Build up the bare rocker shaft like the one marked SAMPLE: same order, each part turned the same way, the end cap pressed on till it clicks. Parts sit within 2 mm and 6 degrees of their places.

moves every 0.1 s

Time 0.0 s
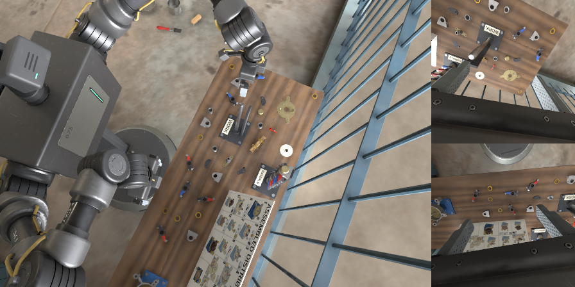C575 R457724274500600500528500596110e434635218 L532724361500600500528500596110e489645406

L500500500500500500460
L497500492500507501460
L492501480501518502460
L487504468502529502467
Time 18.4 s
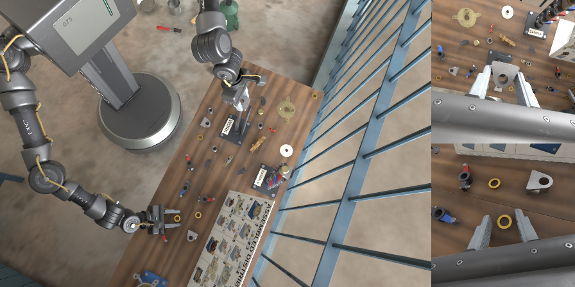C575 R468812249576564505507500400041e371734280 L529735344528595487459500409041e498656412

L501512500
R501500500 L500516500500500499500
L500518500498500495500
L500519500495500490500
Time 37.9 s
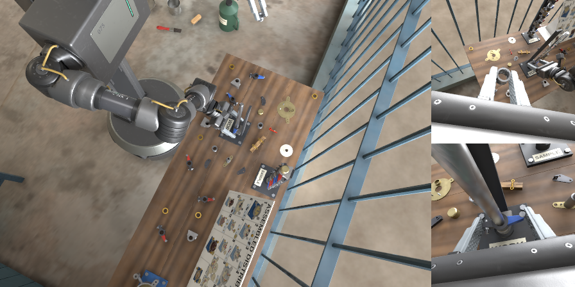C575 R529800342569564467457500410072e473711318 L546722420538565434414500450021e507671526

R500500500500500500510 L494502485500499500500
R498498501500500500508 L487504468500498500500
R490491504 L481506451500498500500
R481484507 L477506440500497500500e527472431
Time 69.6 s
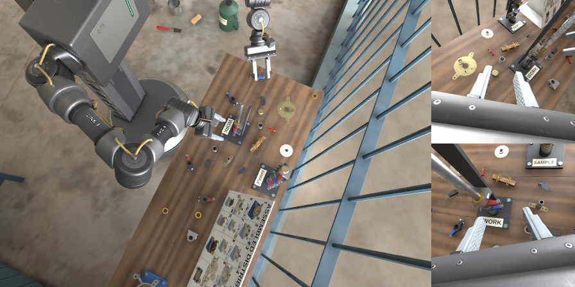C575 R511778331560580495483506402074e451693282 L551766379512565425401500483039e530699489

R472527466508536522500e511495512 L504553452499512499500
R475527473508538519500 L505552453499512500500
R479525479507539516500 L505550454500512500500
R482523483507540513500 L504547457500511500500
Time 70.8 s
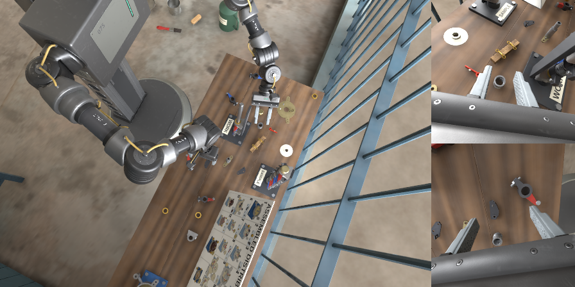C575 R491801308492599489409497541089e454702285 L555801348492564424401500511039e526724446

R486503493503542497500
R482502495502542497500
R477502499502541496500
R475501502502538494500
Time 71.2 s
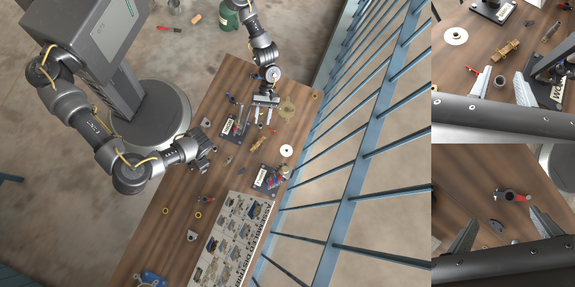C575 R483802306493600498449498586089e444705276 L555801348492564424401500511039e526724446

R477501504501529494500
R482500504500521496500e483502488
R491500503500511498500
hold
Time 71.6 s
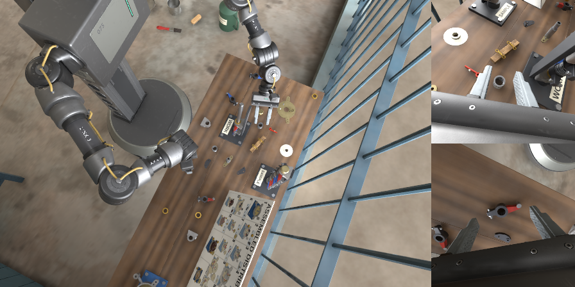C575 R476802307500600500480500598089e436707270 L555801348492564424401500511039e526724446

hold
hold
R499500500
hold
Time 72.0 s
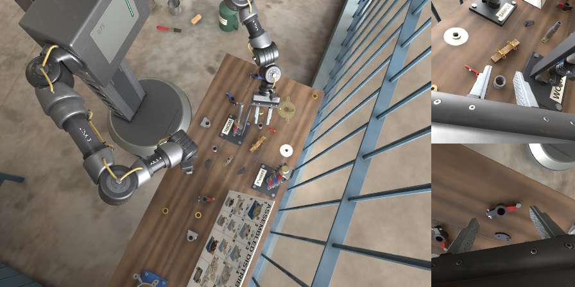C575 R476802307500600500480500598089e436707270 L555801348492564424401500511039e526724446

R500506500 L500506500
R501517500 L500517499
R501524500 L499523499
R500524500500499500500 L500522499
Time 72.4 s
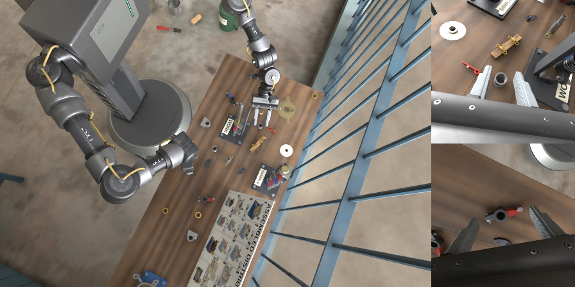C575 R476809307499600500480500598089e437711271 L555807348491564424401500511039e524728443

R500517500 L500516500
R500510501 L500510500
R500504501500500500460 L500505500500500500461
R498502500500500500460
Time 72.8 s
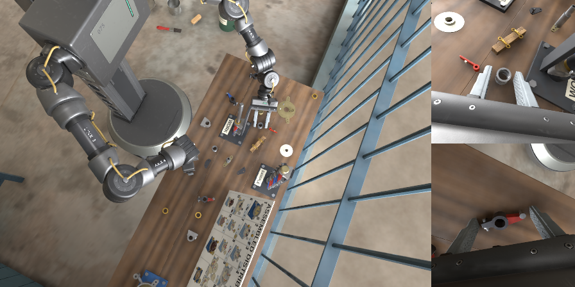C575 R476814307499600500479500598089e437715272 L555812348491564424401500511039e521732441

R498501500500500500460 L500500499
R499500500500500500460
R499500500500500500490
R499500500500500500490 L500500500
R500500500500500500490
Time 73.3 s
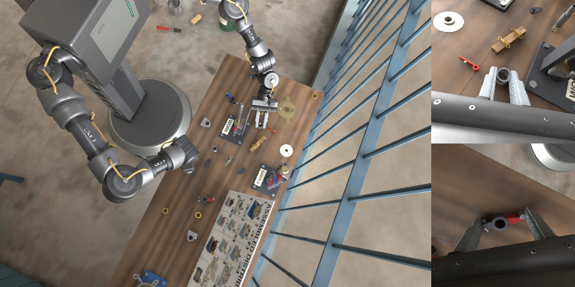C575 R476814307499600500479500598072e437715272 L555812348491564424401500511022e521732440

R500500500
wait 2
R500486500 L500485501
R502471502500498500500 L500469503500499500500
R509464509500489500500e511474503 L502457513500497500500
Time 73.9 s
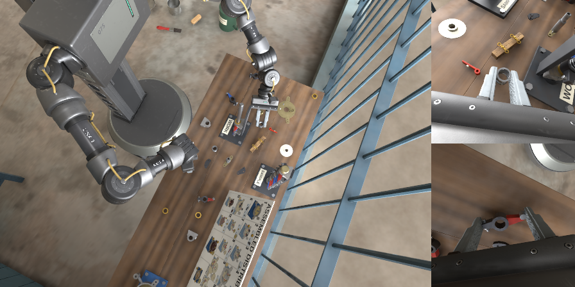C575 R476808307500600500478500598072e436711271 L555806348492565424401500510022e524727444

R516465517500478500500 L502453524500494500500
R524465524500468500500 L505449535500491500500
R528465529500461500500e531472523 L505448540500489501500e512461556
R529465530499458500500e533462528 L505447543500488501500e507461555
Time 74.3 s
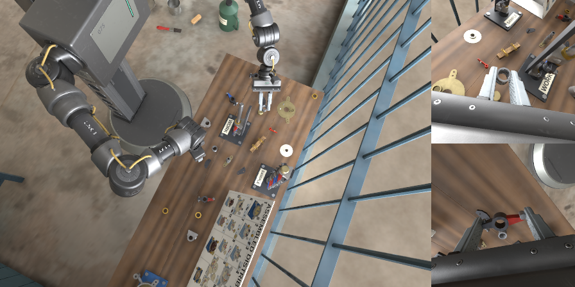C575 R485793317500600500438500579072e446700277 L556785361502565424400500497022e531712466

R528464528499459500500e529460529 L504447543500488500500
R526462526500459500500e522465526 L505448543500489500500
R525459525501458500500e518466526 L505447543500489501500
R523458523500458499500e514465525 L505447542500488501500
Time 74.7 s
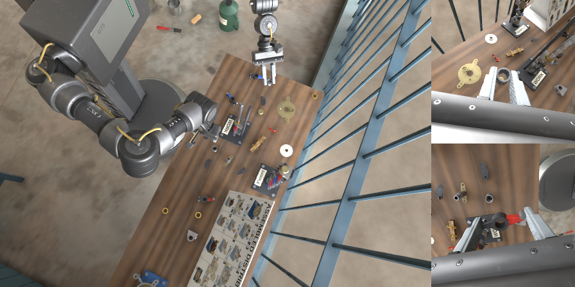C575 R497777328500600500404500528072e457684289 L558762379515564425402500480022e530697488

R522457523500458499500e512464527 L506448543501487500500
R521454521500458500500 L506448544501488500500
R519453520500458500500 L506448543500488500500
R519453519500458500500 L505449541500488500500
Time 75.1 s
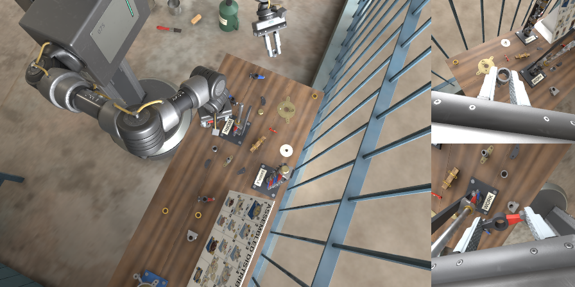C575 R506758338500600500406500466072e461668301 L560740398529564429407500462022e523685506

R518453518500458500500 L505453538500489500500
R517454518500460500500 L504463530500492501500
R516458517500463500500 L503474522501494501500
R514467513500470500500 L502486511
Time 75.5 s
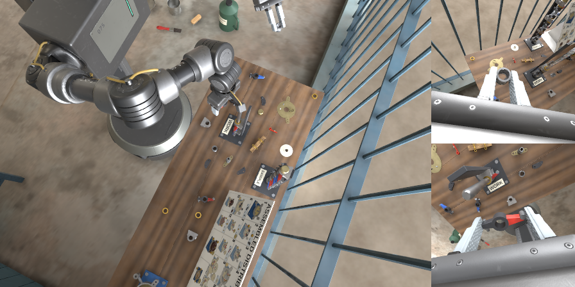C575 R513738346500600500441500420072e461654314 L561724411537564433413500451022e516678516

R510477508500479500500 L502495503
R505488503500489500500 L501500499500499500500
hold
hold
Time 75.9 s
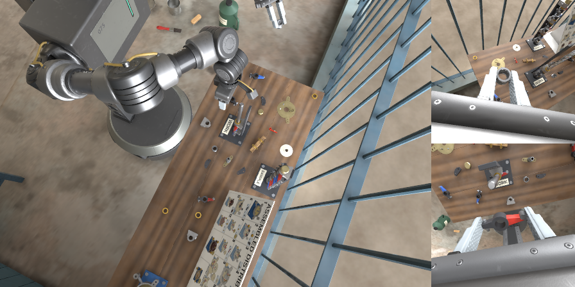C575 R516732348500600500458500409072e461650319 L562723412539565434414500450022e516677517

hold
R500499501
R500499501500499500500
R508501497500499500507
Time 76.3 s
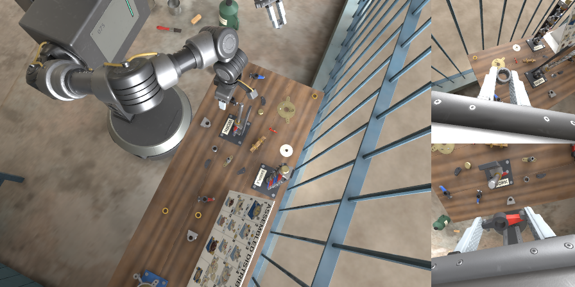C575 R516732348500600500458500409072e461650319 L562723412538565434414500450022e516677517

R521505491
R529507488501500500500
R528507488 L501500500
R520506492
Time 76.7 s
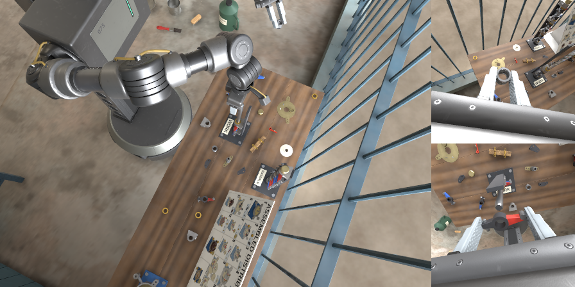C575 R526735344499600501459501409072e466655326 L562723412538565434414500450022e516677517

R509506496
R501509499
R499514500
R499517499498500497500
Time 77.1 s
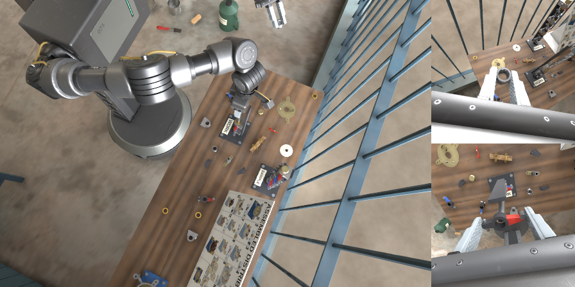C575 R528739343500600500459500409072e468658327 L562722412539565434414500450022e516677517

R501517500496500491500e495501482
R501514500493500484500e490496475 Le499497500
R501511499489500476500e489495475
R501510499488500472500e492496482
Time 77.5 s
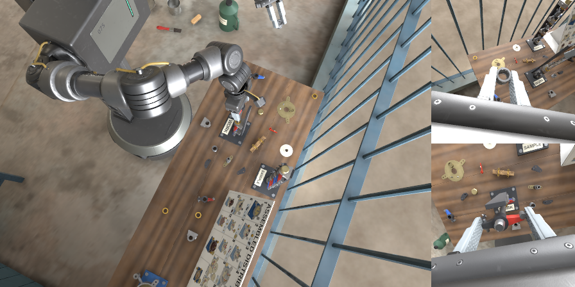C575 R529746342523597489459499409073e464658318 L562722412538565434414500450022e516677517

R501511500488500472500
R501512500487500473500
R501511500486500473500
R501514501488500476500
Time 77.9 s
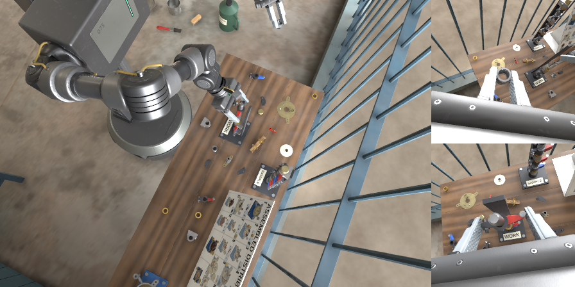C575 R529750342560575473458500409073e466659319 L562722412538565434414500450022e516676517

R500522501492500483500
R500534501496499491500
R499547502499499498500
R499550502501500502500e510547494
